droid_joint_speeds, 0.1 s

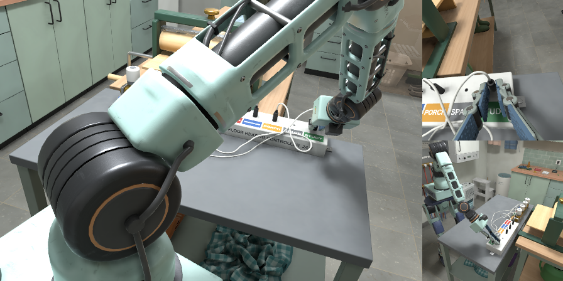R joints 25 52 13 92 91 22 51, 739 -56 70, 68 32 -66, 42 -91 -1, 16. Torso joints 361. Base. Camera -147 -200 538, 74 39 -55, 51 -85 8

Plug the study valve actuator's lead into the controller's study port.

[0.00, 0.00, 0.00, 0.00, 0.00, 0.00, 0.00, 0.83, 0.000, 0.000, 0.000, 0.00]
